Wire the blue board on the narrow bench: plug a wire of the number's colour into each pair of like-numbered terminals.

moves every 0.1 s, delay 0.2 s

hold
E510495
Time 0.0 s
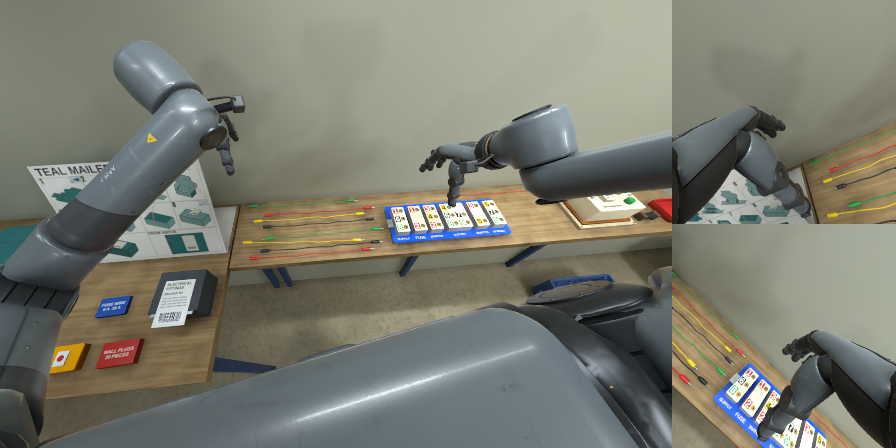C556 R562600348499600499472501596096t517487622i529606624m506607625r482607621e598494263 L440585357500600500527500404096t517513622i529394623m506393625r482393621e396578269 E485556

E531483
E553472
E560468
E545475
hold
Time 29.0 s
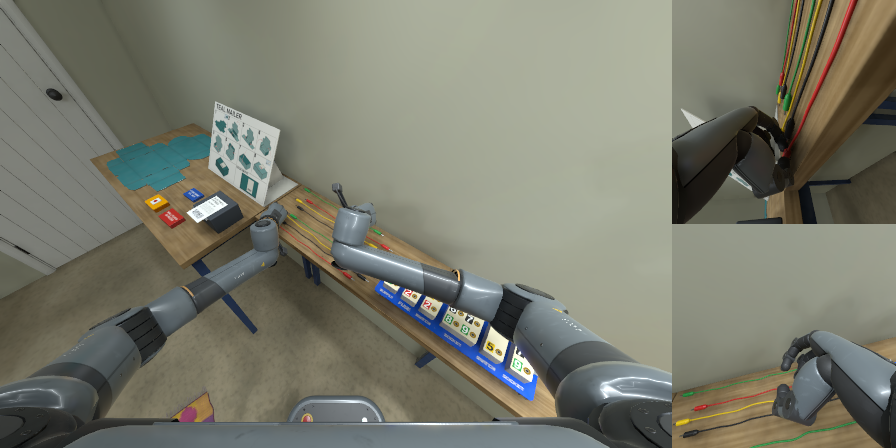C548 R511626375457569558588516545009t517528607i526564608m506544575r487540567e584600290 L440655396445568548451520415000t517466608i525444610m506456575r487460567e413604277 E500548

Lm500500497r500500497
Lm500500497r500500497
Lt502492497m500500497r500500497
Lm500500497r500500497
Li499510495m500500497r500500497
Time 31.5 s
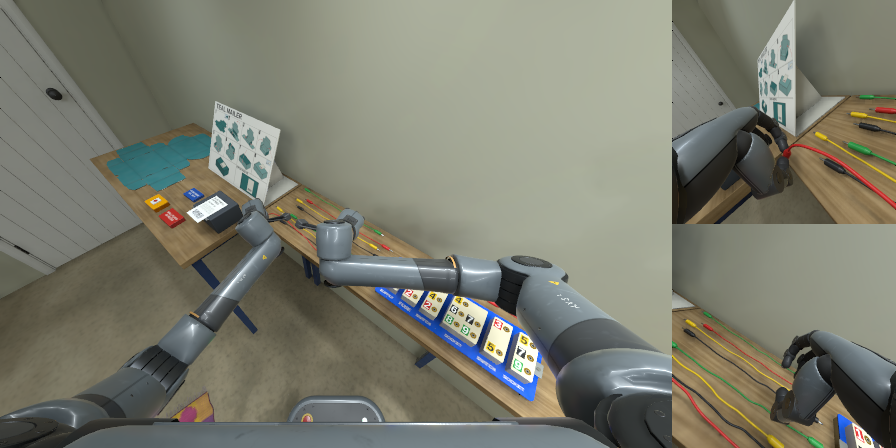C548 R505631360493596528548479585016t517524607i526569608m506544575r487540567e583590298 L437644388500591542554535424000t516466608i525445610m506455563r486457556e423617264 E500548

R495503491496490486500 L497498495504485480500e512505494
R494503490496489487500 L497498494503485480500
R494503490497489487500 L497498492503485480500
R495504490496490487500 L496499487504484480500
R495504490496490487500 L493498482504484480500e504506483
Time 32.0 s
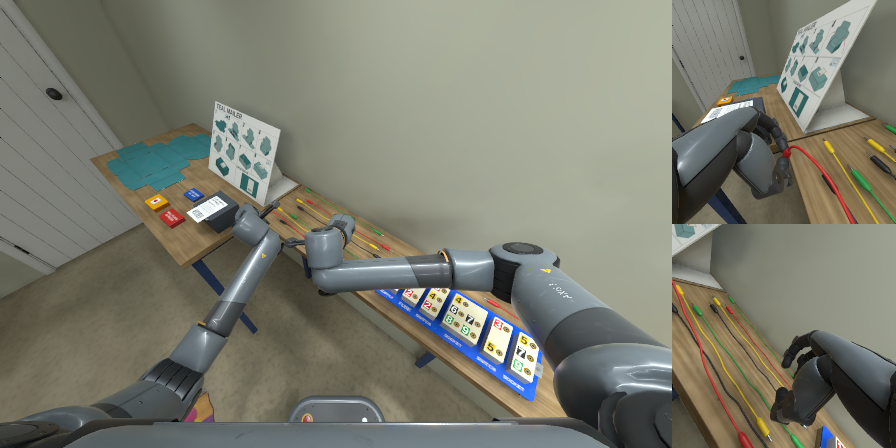C548 R503633354512597522524475594017t517524607i526569608m506544575r487540567e580586302 L436643385520584551583513446000t516466608i525445610m506455563r486457556e430620260 E500548

R494504490496490487500 L489498473503486482500e495506475
R494503490496490487500 L485498463503489485500t505486493i499515489m500500501r500500501e496507465
R494503489496490487500 L484499457502492490500e499506457
R494503489496489487500 L483499454501496495500t505483491i499517487e497503455
R495504490497490488500 L484499455500499498500t505480489i499519485e494500455
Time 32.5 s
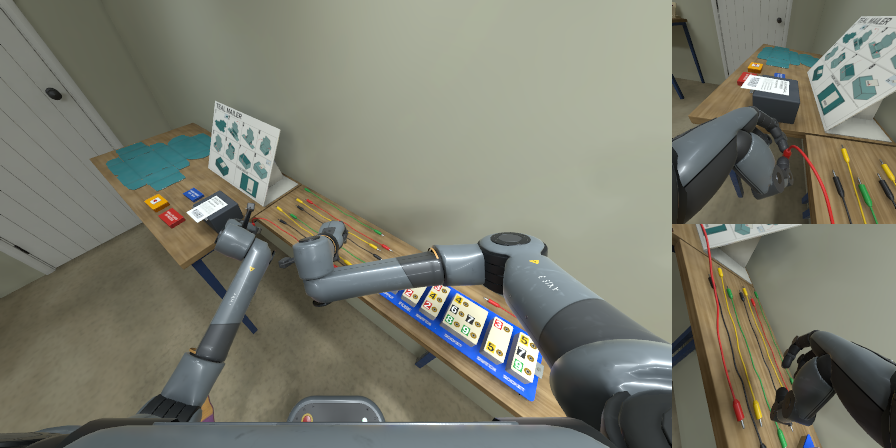C548 R501635349532593520500478598017t517524607i526569608m506544575r487540567e576583305 L431641371531571563594487468000t517466608i525445610m506455563r486457556e433624248 E500548

R496504492497492489500 L484500458t505478487i499521483e494497457
R496503493497493491500 L486500465t505475485i498523481e495496464
R497502495498495494500 L490501474t506473483i498524478e496496473
R498501496499497496500 L495500485t506477486i499522482m500500499r500500499e498497484
L498500494t506481489i499519485m500499498r500499498e499498493
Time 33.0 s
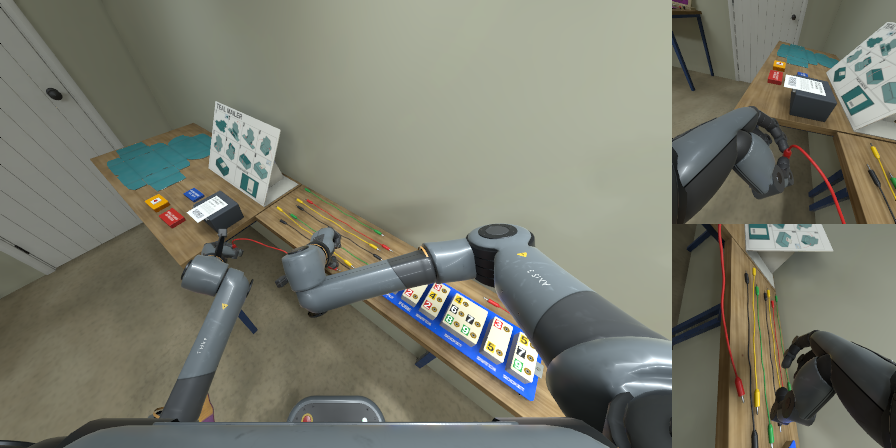C548 R499636344546586522481485597017t517524607i526569608m506544575r487540567e571581307 L423641350532570564594484470000t516466608i525445610m506455563r486457557e431624225 E500548

Lt505485493i499515489
Lt504487493i499514490
Lm500501501r500500501
hold
hold
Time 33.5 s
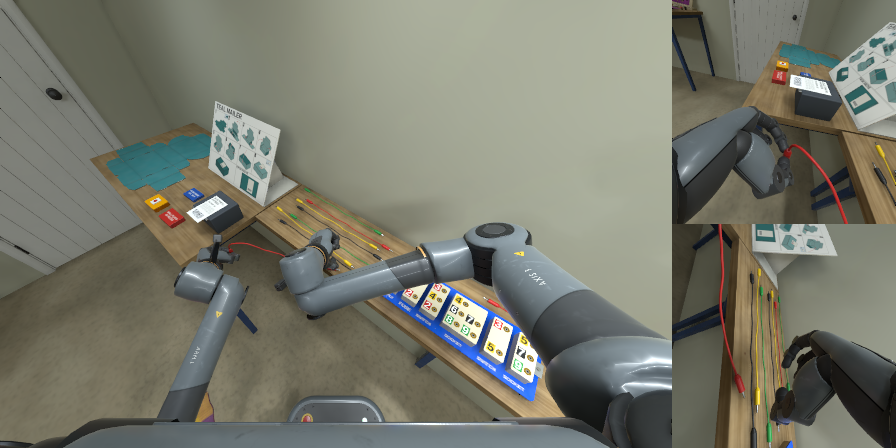C548 R498636344548585523479486597017t517524607i526569608m506544575r487540567e570580308 L422641347532570564594484470000t517466608i525445610m506454562r486456555e430623220 E500548

hold
hold
R501504500501501498500t500498500i500502500
R501509500502503495500
R501516500503505491500
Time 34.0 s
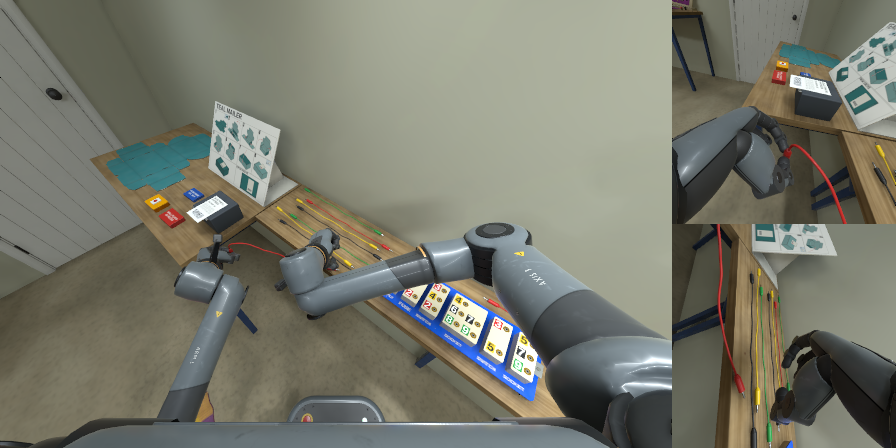C548 R498636344548585523479486597017t517523607i526569608m506544575r487540567e570580308 L422641347532570564594484470000t517466608i525445610m506455563r486456556e430623221 E500548

R501521501504507489500
R502525501504507488500e471511497
R502528500504507488500e471512495
R502525500503505492500
R501518499502502496500
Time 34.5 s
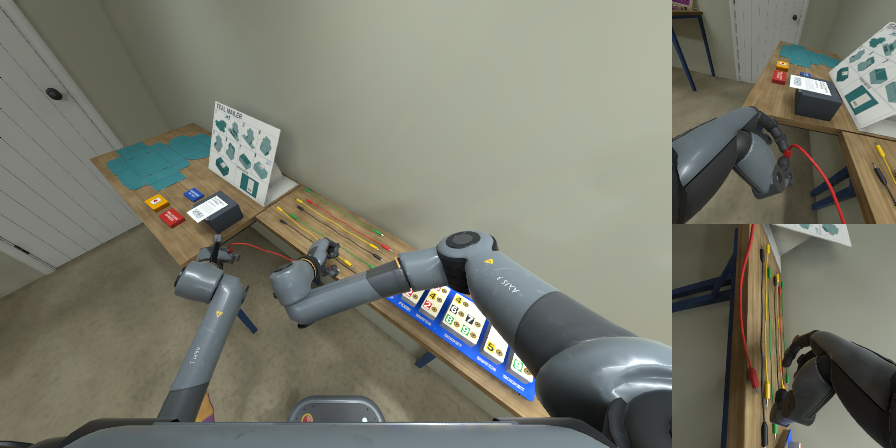C548 R500647344565573522486483598019t517522607i526571609m506544575r487540567e560585307 L422641347532570564594484470000t517466608i525445610m506455563r486456556e431623221 E500548

R501509500
R500503500500500500500
hold
hold
R500501500
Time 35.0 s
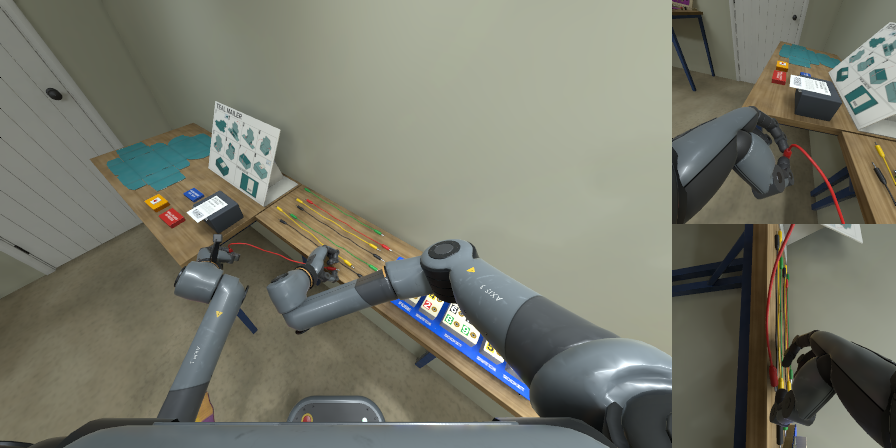C548 R500653344570568521489481598019t517522607i526571609m506544575r487540567e553589304 L422641347532570564594484470000t517466608i525445610m506455563r486456556e430623221 E500548

R500502500
R500503500
R500503500
R500504500
R500504499
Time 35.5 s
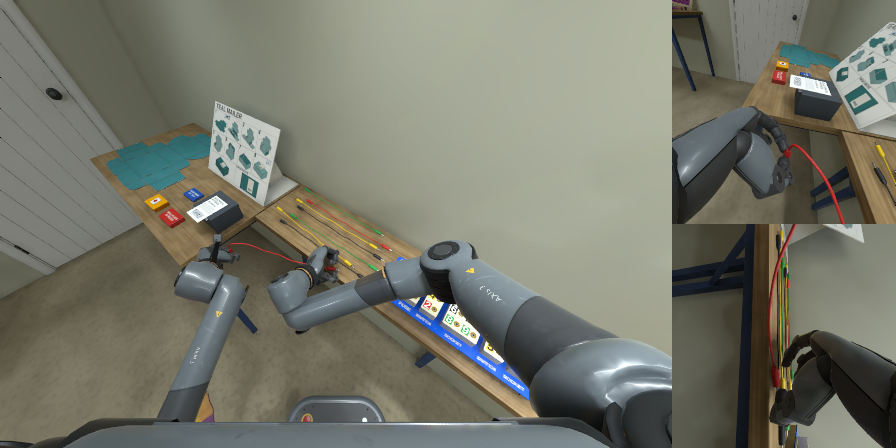C548 R500654344570568521489481598019t517522607i526571609m506544575r487540567e553589304 L422641347532570564594484470000t517466608i525445610m506455563r486456556e430623221 E500548

R500503499
R500503500
R500503500
R500500500
hold
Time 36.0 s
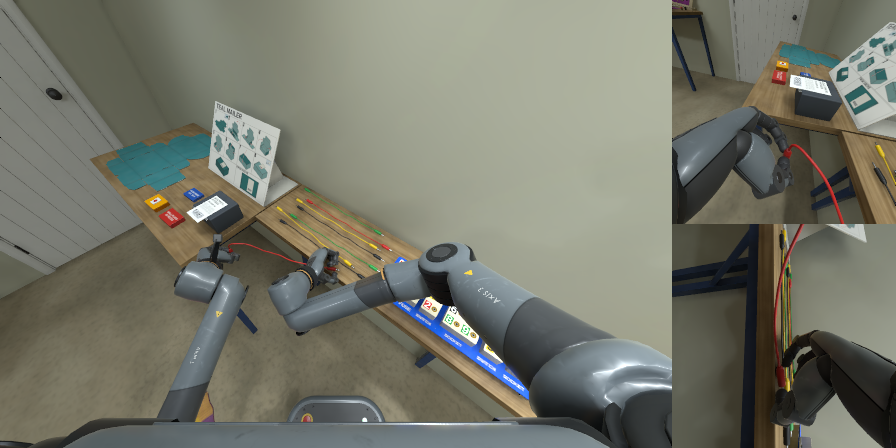C548 R500656344570568521489481598019t516522607i526571609m506544575r487540567e553590304 L422641347532570564594484470000t517466608i525445610m506455563r486456556e430623221 E500548

Rt501499501
hold
Rt501500501
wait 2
R501499500t502499500
R500497500
hold
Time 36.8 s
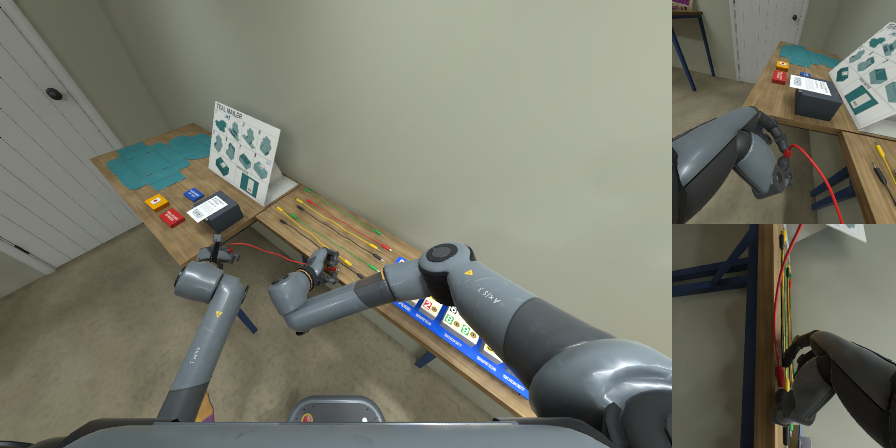C548 R500655344570568521489481598019t517522608i526571609m506544575r487540567e553590304 L422641347532570564594484470000t517466608i525445610m506455563r486456556e430623221 E500548

R499499499t499500500
R499500498
hold
hold
hold
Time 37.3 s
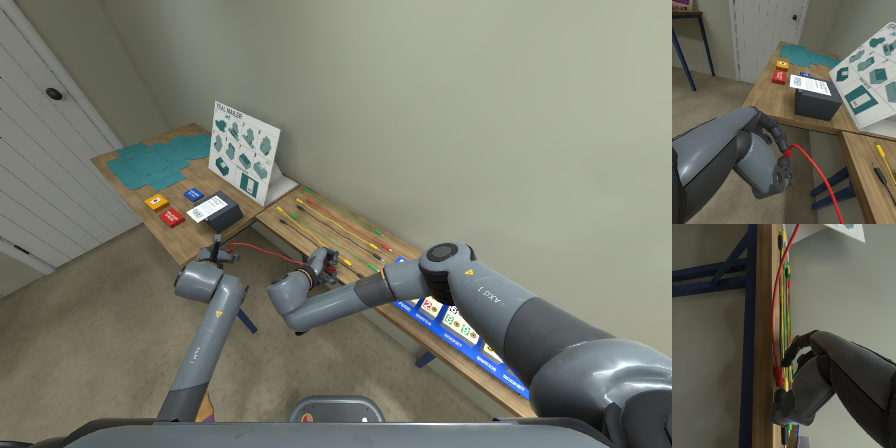C548 R500655344570568521489481598020t518521608i526571609m506544575r487540567e553590304 L422641347532570564594484470000t517466608i525445610m506455563r486456556e430623221 E500548

hold
R500501500
R500502500
R500503500
R500503500
R500503500t500501500i500499500
Rt501505500i500496500
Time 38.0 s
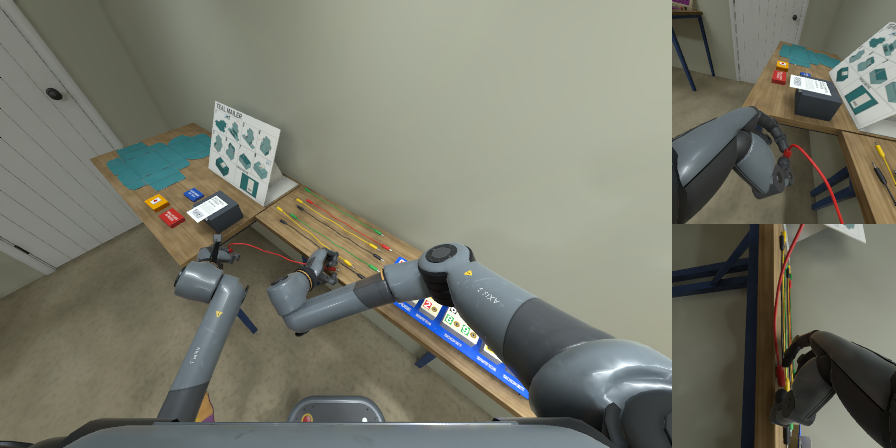C548 R500656344570568521489481598020t517522608i526571609m506544575r487540567e553590303 L422641347532570564594484470000t517466608i525445610m506455563r486456556e430623221 E500548

R501502500
Ri500496500
Ri500496500
Ri499496500
Rt501502500i499496500
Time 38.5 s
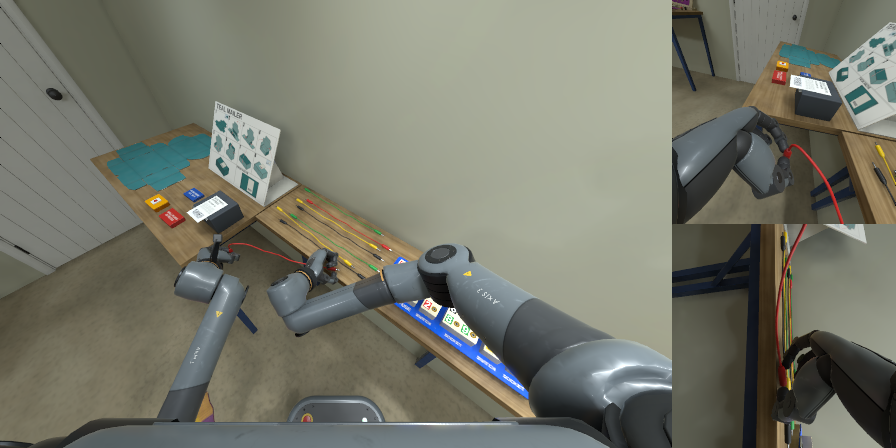C548 R500656343570568521489481598013t516525607i526566609m506544575r487540567e552591303 L422641347532570564594484470000t517466608i525445610m506455563r486456556e430623221 E500548

Rt501503500i499496500
Rt501504500i499496500
Rt501504500i500496500
R501502500i500496500
Rt501503500i500496500
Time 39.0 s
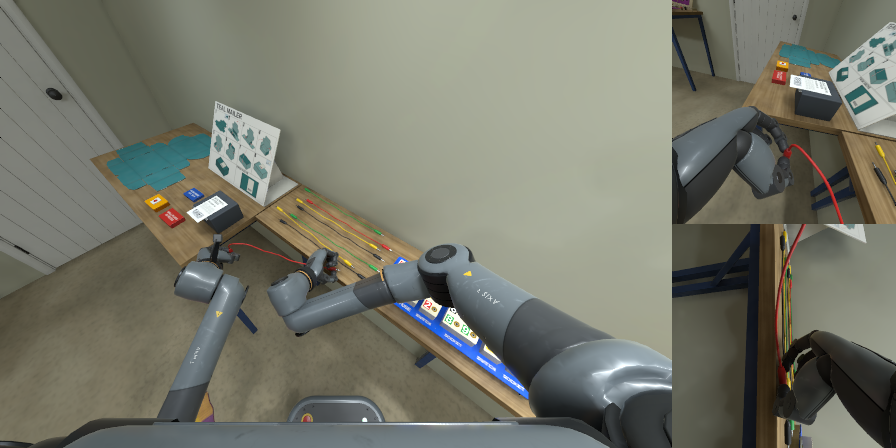C548 R500656344570568521489481598007t517529607i525561608m506544575r487540567e552591303 L422641347532570564594484470000t517466608i525445610m506455563r486456556e430623221 E500548

Ri499496500
R501503499t500503500i500496500
Rt500504500i500496500
Rt500500499i500499500
Rt501503498i500497498m500500498r500500499
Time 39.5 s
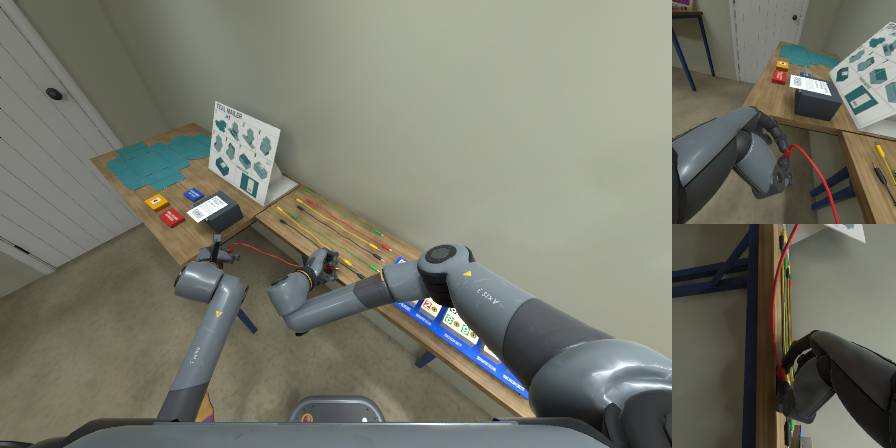C548 R500656344570568522489481597001t517533608i525557608m506544575r487540567e552591303 L422641347532570564594484470000t517466608i525445610m506455563r486456556e430623221 E500548

R501502499t501506497i499494497m500500497r500500497
Rt501508497i499492496m500500497
R500502499m500500497r500500497
Rt502508497m500500497r500500497
Ri499492497m500500497r500500497
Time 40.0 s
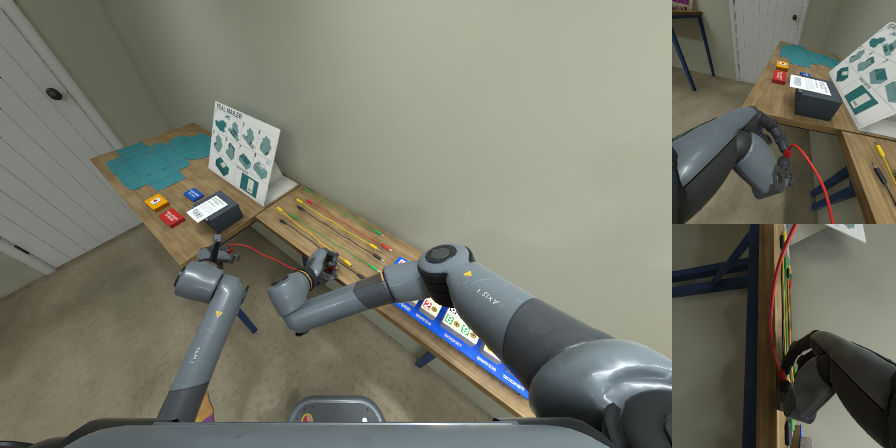C548 R500656344570568521489481598000t517534607i525556607m506544572r487540564e552591303 L422641347532570564594484470000t517466608i525445610m506455563r486456556e430623221 E500548

Rm500500497r500500497
R501502499t502509496i499491496m500500497r500500497
R501497499t503516491i499485491m500500497r500501498 L501500500
R502489499500500501500t505524485i498478484m500500497 L502500500
R505481500501502503500t505522486i498480485m500500497r500501498 L509498500500501500500
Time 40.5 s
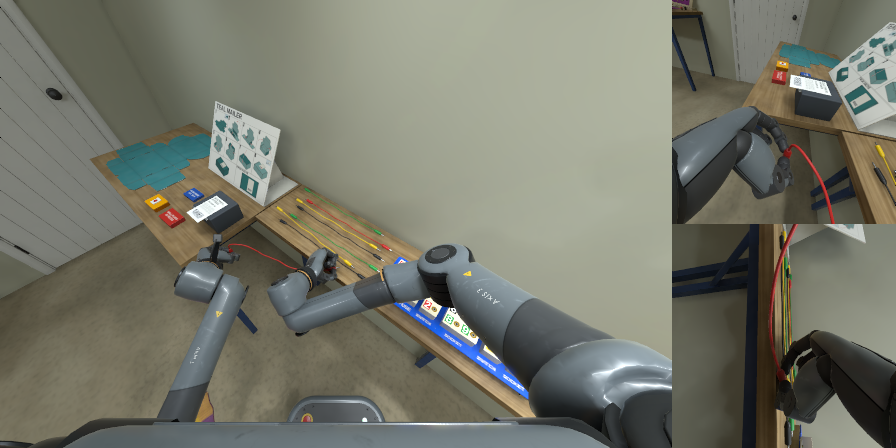C548 R500656344570568521489481598000t517535607i525556608m506544567r487540559e552591303 L422641347532570564594484470000t517466608i525445610m506455563r486456556e431623221 E500548

R509479500501503507500t506519489i499482488m500500497r500501498 L518496501500503500500
R515481500502505512500t505515492i499486491m500500497r500501498 L529494501500504500500
R521484500504507516500t505513494i499488493m500501498 L538493501500505500500t504487494i499514489r500501500e507502504
R525486500504509520500t505516491i499485490m500501500r500501499 L543492502500506500500
R527487499504510522500t506518490i499483488e544498491 L543491502500507500500e504502508
